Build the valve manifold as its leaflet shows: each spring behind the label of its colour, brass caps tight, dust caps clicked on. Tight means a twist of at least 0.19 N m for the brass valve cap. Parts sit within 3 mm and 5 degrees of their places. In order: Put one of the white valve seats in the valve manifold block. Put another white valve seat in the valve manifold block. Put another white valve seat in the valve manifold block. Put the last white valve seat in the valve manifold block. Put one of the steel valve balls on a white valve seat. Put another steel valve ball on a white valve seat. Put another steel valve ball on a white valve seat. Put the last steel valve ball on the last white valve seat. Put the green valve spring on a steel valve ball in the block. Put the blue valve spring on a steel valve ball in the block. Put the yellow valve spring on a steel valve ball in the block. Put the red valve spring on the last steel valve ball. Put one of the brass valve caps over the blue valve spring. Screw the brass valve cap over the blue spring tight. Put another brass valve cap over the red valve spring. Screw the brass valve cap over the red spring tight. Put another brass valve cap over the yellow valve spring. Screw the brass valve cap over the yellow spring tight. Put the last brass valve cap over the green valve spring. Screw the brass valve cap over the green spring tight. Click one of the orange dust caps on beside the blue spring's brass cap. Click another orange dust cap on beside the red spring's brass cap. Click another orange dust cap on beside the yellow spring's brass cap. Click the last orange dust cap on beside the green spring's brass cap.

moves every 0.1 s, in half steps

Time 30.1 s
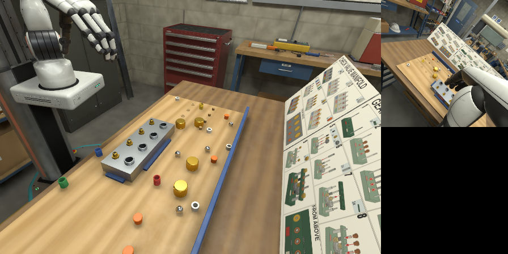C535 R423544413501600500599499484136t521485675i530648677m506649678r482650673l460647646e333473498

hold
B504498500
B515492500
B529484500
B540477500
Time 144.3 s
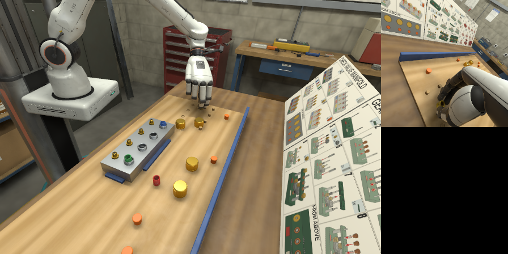C535 R519602446500600500512500401012t521549677i534582679m509583678r486557594l470555584e422485465

Rt500502499i500498499m500499499
Rt501507498i499498498m499499498r500501497l500501498
Rt501512497i499497498m499498498r500500496l501500496
R498494499t501511497m499496499r500500496l501501496
R497474497i499495498m500495498r500500496l501501496
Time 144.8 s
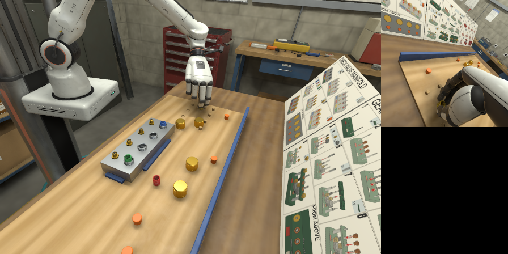C535 R519602446500600500512500401010t522551676i534581678m508582678r486557590l470556581e422485465

R493452491i499494498r500500496l501501496
R479436469r500500496
R463432445r500501496l500501497
R452446425r500501496l500501497
R448464414
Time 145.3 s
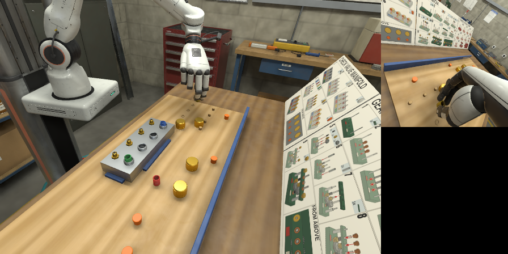C535 R513587436500600501513500401009t522551676i534580678m509582677r486558584l470558576e411478460

R444480408r499501496l500501497
R440486407
R439492408
R439494408r500502499l500501499
R440498407
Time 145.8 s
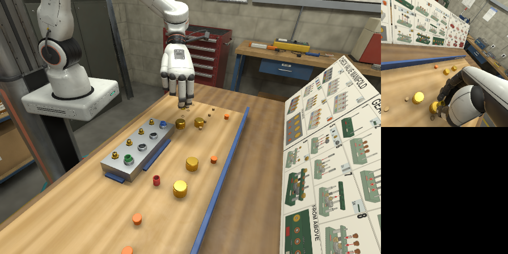C535 R497584411500600501513501401009t522551676i534580678m509582677r486559580l469559572e397473454

R442498407
R442498407r499502499
R441498409
R439500408
R441500409
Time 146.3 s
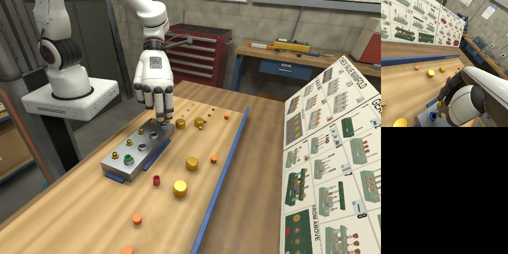C535 R482584386500600501513501401009t522551676i534580678m509582677r485561579l469560572e388471451

R442502407
R444504413
R457512433
R473516458
R487510479
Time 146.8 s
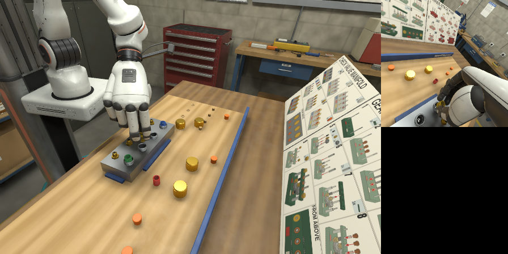C535 R470587366500600501513501401009t522551676i534580678m509582677r485561579l469560572e386471448

hold
hold
hold
hold
hold
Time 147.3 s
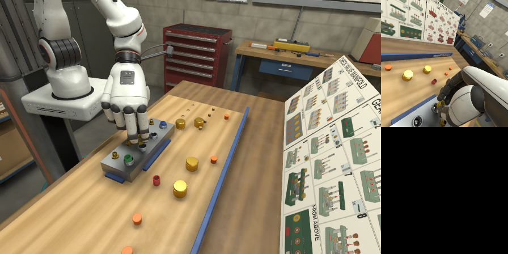C535 R470587365500600500512500401009t522551676i534580678m509582677r485561579l469560572e387471448

R501500503
hold
R501500503
hold
hold
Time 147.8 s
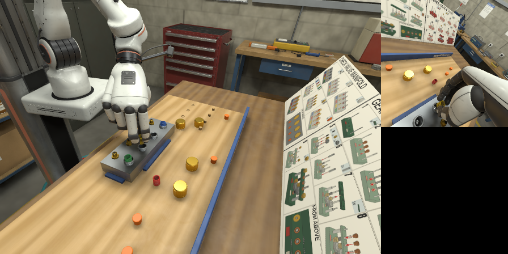C535 R470587365500600500512500401009t522551676i534580678m509582677r485561579l469560572e387471448

hold
R498506499
R498514499
R498518499
R500516500
R500514500
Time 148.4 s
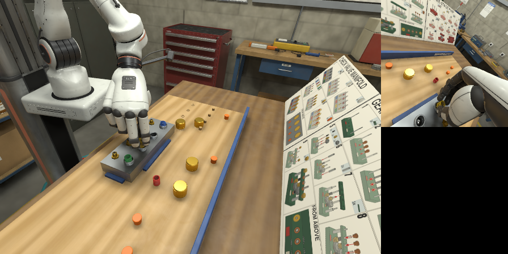C535 R470591365500600500512500401009t522551676i534580678m509582677r485561579l469560572e389472446

R499512502
hold
R497502501
hold
Rt500510497
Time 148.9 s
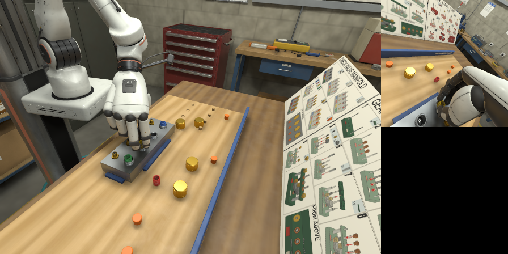C535 R470593365500600500512500401009t522551676i534580678m509582677r485561579l469560572e389472446

Rt500507498i499496499m500497499
R500498500500498500500t500502500i500499500m500499500
R500498500500496500500t500499500i500501500m500501500
Rt500499500i500501500
Rt500498500i500502500m500502500
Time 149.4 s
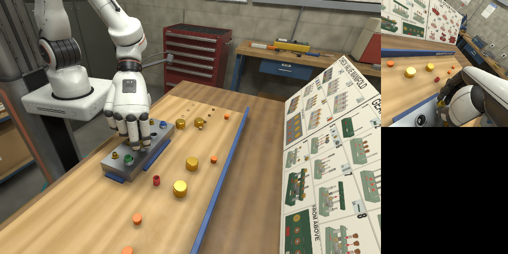C535 R470593365500600500514500401012t521549676i534582678m509583678r485561579l469560572e389472446

Rt500498500i500503500m500503500
Rt500496500i500504500m500504500
Rt500497500i500505500r500499502l500499502
R498496499m500502500r500498506l501498505
R502480494r501495507l502495506
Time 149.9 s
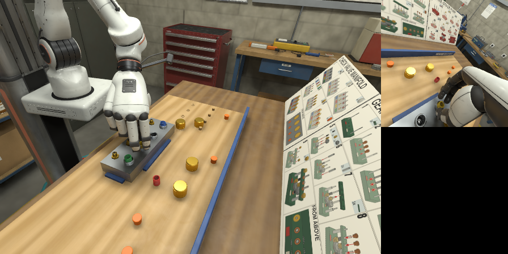C535 R470593365500600500514500401021t521545676i534588678m509587678r486560582l469559574e389472446

R510464482m500501500r500498508l501499505
R524464454500502500500i499501500r500500505l500500505
R538476427r500501505l500500505
R546492413r500500503l501498504
R545498415500502500500t500499500r500500503l501499503
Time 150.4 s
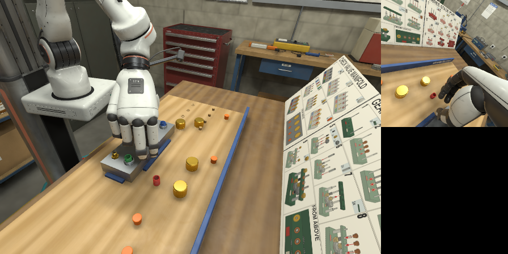C535 R479586349499600501513501401022t521545676i533589678m509588678r486558592l470555583e396474439

R536504433r500499502
R524506456
R509504480
hold
hold
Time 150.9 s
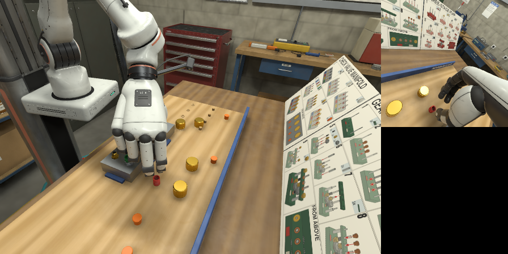C535 R484587340500600501512501401023t521544676i533589678m509588678r486557594l470555584e403479432

hold
hold
hold
hold
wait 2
R497524501
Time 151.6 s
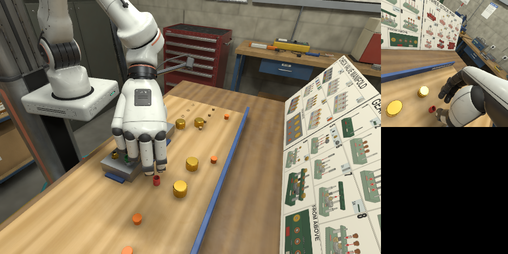C535 R484588340500600500513500401023t521544676i533589678m509588678r486557594l470555584e403478432

R497550501
R497562501
R499554502
R499538502
R499522502t500502500i500497500m500498500
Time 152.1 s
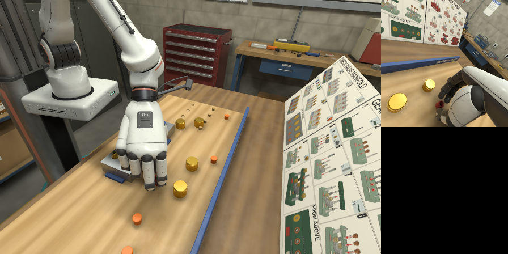C535 R484601340500600501512501401023t521544676i533589678m509588678r486557594l470555584e407482428

R497508501t500504500i500495500m500495500
R497504503t500504500
Rt500504500i500495500m500495500
Rt500504500i500495500m500495500
Rt500504500i500495500m500495500
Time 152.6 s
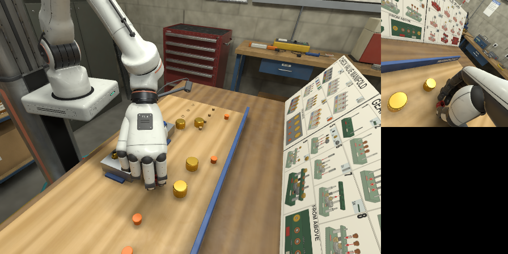C535 R484602340500600500512500401012t521549677i534583678m509582678r486557594l470555584e408482428

Rt500501500i500499500m500500499
Rt501506498i499498498m500499498r500500498l500500499
Rt501510497i499496498m500497498r500500496l501500496
Rt501511496i499495498m500495498r500500496
R499494502t501510497i499494498r500500496l501501496
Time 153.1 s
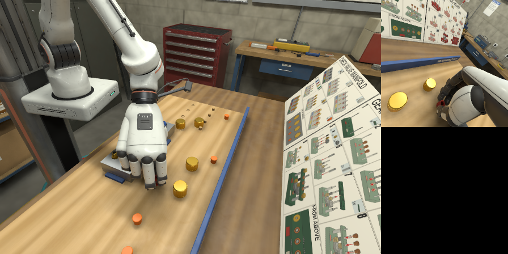C535 R484602340500600500512500401010t521551676i534582678m509581677r486557590l470556581e408482428

R498474506r500500496l501501496
R495452515r500500496
R489440545r500501496l500501497
R484444578r500501496l500501497
R481458599
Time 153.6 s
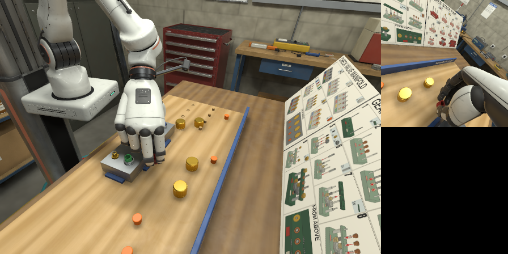C535 R482590352501600500512500401010t521551676i534582678m509581677r487557583l470557575e401476436

R480472607r499501497l500501497
R478484610
R478492606r499502498l500501498
R483498584
R488500558
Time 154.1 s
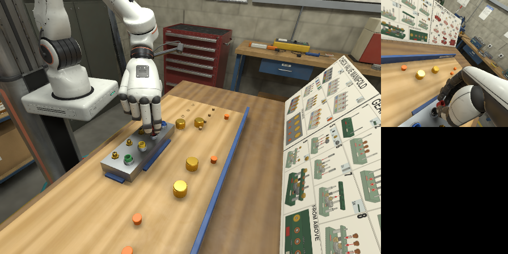C535 R477587378501600499512499401010t521551676i534582678m509581677r486559581l469559573e388471449

R494500530r500502499l500501499
hold
R500500500502500501500
hold
hold
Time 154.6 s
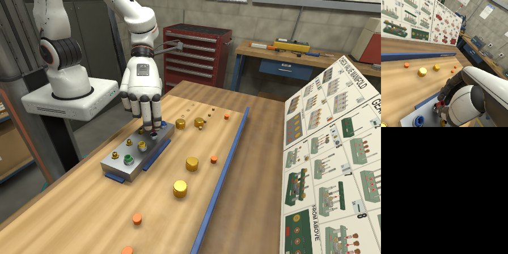C535 R476587380500600500512500401010t521551676i534582678m509581677r486561580l469560572e386471451

R498506499
R498514499
R498518499
R498516499
R498514499
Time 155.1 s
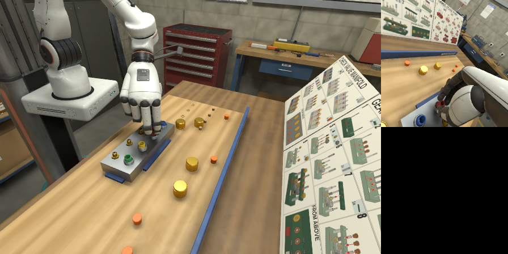C535 R476591380500600500512500401010t521551676i534582678m509581677r486561580l469560572e388471450

R500512500
R500508500
hold
R497498501
hold
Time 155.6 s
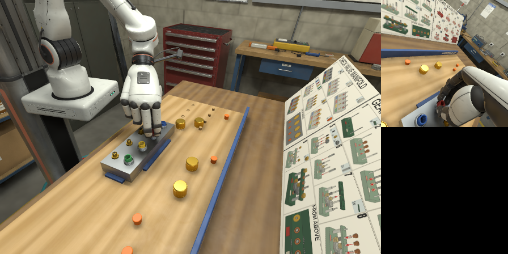C535 R476593380500600500512500401010t521551676i534582678m509581677r486561580l469560572e389471449

Rt500507498i499496499m500496499
R500498500500498500500t500502500i500499500m500499500
R500498500500496500500t500499500i500501500m500501500
Rt500499500i500501500
Rt500498500i500502500m500502500
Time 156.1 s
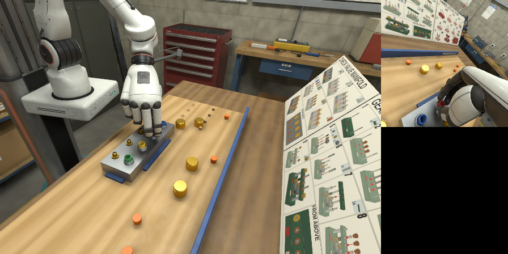C535 R476593380500600500514500401013t521549676i534583678m509583678r486561580l469560572e389471449

Rt500498500i500502500m500503500
Rt500497500i500504500m500504500
Rm500504500r500499502l500499502
R497496501i500503500m500503500l501498505
R500482504500498500500t500499500r500497509l502496506
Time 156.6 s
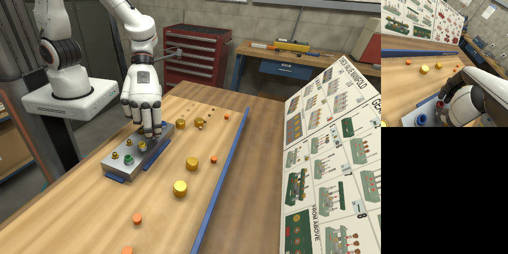C535 R476592380500600500514500401021t521546676i534588678m509588678r486560582l469558575e389471449

R508466512500494500500t500498500i500502500m500502500r500498506l501499506
R528464536500488500500t500492500i500507500m500508500l500499503
R546474561500482500500t500489500i500510500m500510500r500500503l500500502
R554486576500478500500l500500502
R557494579502478501500r500500503l501500502
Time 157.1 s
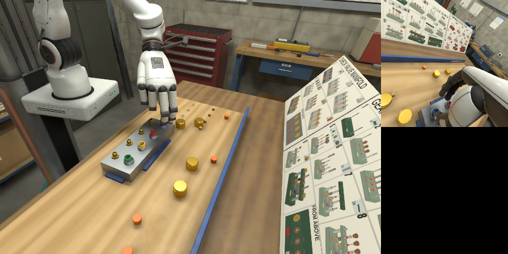C535 R486585394500600499528499404042t521535676i534598678m509598678r486558590l469556581e386471452

R554500576502478501500r500500503l501500502
R552502571503480499500r500500503l500500502
R540500554503484499500l500500502
R525498537503488499500r500499502l500500502
R512500518
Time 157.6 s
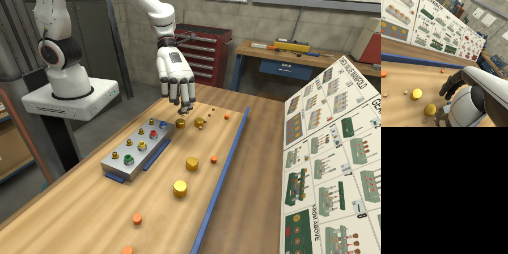C535 R496585408499600499542500409043t521534676i534598678m509598678r486557593l469556584e390471454

Rl501499501
hold
R498498499
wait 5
R498500499
hold
hold
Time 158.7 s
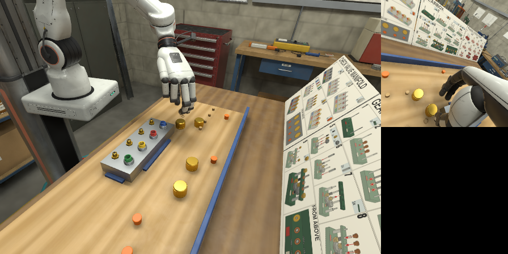C535 R497586409500600500542500409043t521534676i534598678m509598678r486557594l470555585e390471454

hold
R499532497
R499564497
R498574499
R497556501
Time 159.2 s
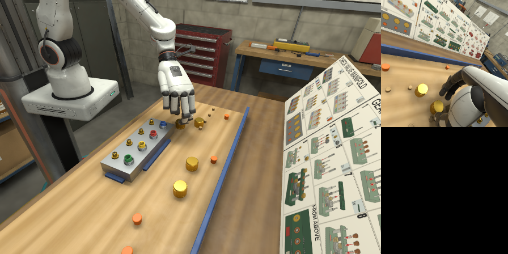C535 R497598408499600500542501409043t521534676i534598678m509598678r486557594l470555585e396473452

R497538501
R497522501t500502500i500497500m500498500
R497510501t500504500i500495500m500495500
R498504499t500504500i500495500
R498500499t500504500i500494500m500495500
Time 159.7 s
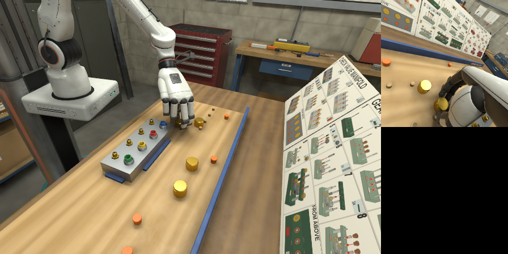C535 R497603409500600500542500409035t521538676i534593678m509594678r486557594l470555585e400474452

Rt500503500i500495500m500495500
Rt500499500i500499500m500495500
Rt500502499i499498499m500499499
Rt501509498i499496498m499498498r500501497l500501498
Rt501512498i499494499m499497499r500500496l501500496
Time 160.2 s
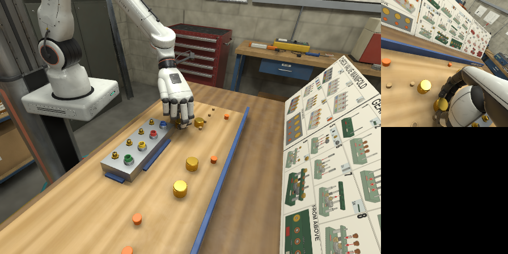C535 R497603409500600500542500409032t521538676i534591678m509591677r486557594l470556584e400474452

Rm500497499r500500496l501501496
R498492499i499494499m500496499r500500496l501501496
R498472499500496500500r500500496l501501496
R495446496500492500500r500500496
R484420487501486498500t501511497i499493498m500495498r500501496l500501497
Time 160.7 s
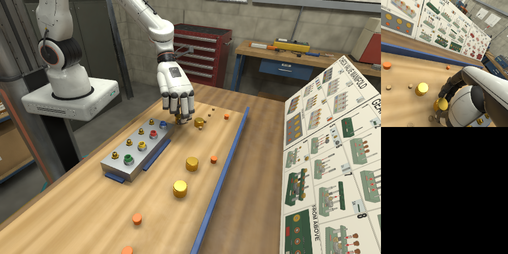C535 R497595408500600500546500411030t521539676i534591678m509591678r487557586l471557577e396473452

R471412472501482498500t501512497r499501496l500500497
R447438451500480500500t501514497i499492498m500494498r499501496l500501497
R433470438500480500500r499501497l500501497
R441496446500484500500r500502497
R463504464500490500500r500502498l500501498
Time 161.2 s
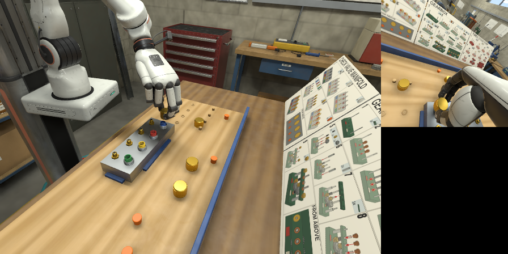C535 R485584396501600500560500420030t521540676i534591678m509591678r486558581l469558573e377470455

R481506483
R493500495r499502499
hold
hold
R500516500499500502500
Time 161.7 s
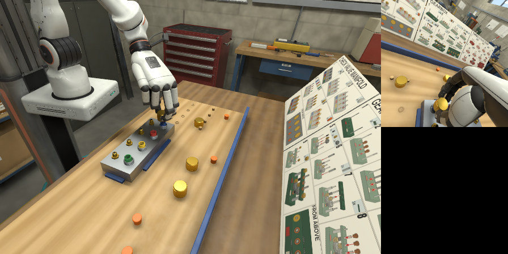C535 R482585394500600500561500421030t521540676i534591678m509591678r485560580l469559572e377470455

R498530499
R498530499
R498522499
R500514500
R498510499500504500500
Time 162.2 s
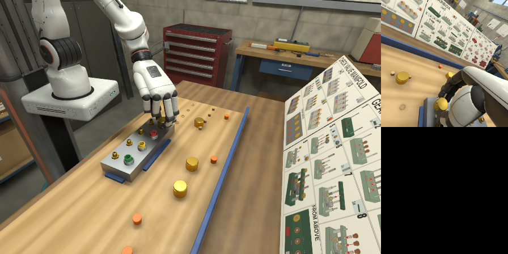C535 R482592394499600500561500421030t521540676i534591678m509590678r485560580l469559572e381470453

R497504501500528500500
R498500499500554500500
R498500499500566500500
R498500499499578502500
R498500499499592502500
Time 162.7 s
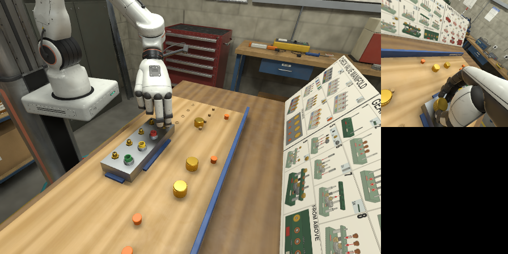C535 R482592394500600500517500401030t521539677i534590678m509590677r485560580l469559572e389471452

R498500499499600502500
R498500499499606502500
R500500500499608502500
R498500499499610502500
R499500497501610503500
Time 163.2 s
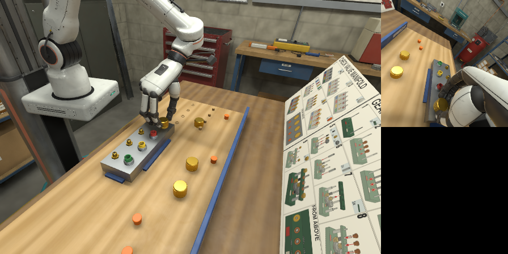C535 R482592395501600499421500438030t520539677i534590678m509590678r485560580l469559572e414480446

R498500499502610501500
R498500499502610501500
R498500499502608501500
R498500499501608498500
R498500499501610498500
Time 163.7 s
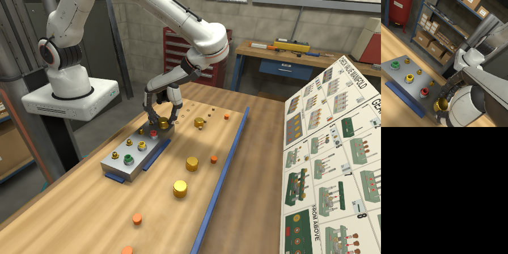C535 R483592395499600498403500525030t519539677i534590678m509590678r485560580l469559572e428493432

R498500499502610496500t504514496m500495498
R499500497502608496500
R499500497503582497500t502506499i499497499m500498499
R499498497503542497500t499500500i500499500m500500501
R499498497t499498500i500501500m500501500
